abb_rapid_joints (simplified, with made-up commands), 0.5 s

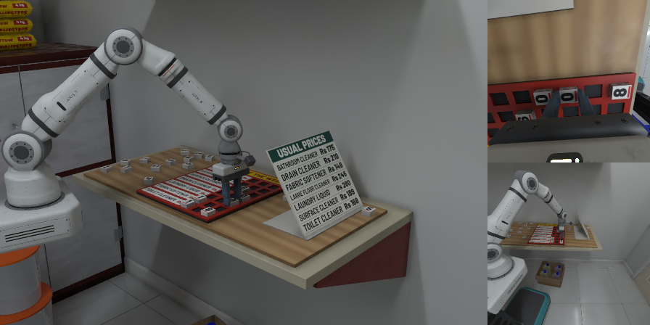R joints 24 42 95 0 43 51, 588 -234 902, 1 -1 -100, -96 -27 -1, 33. Torso joints 526. Base. Camera -110 -1522 1501, 47 82 -31, 86 -50 -1
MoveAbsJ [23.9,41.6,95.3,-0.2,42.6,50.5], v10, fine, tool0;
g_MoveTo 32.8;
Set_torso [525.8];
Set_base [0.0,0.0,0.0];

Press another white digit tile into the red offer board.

MoveAbsJ [23.8,41.7,95.1,-0.2,42.7,50.6], v10, fine, tool0;
g_MoveTo 47.8;
Set_base [-0.1,0.0,0.0];
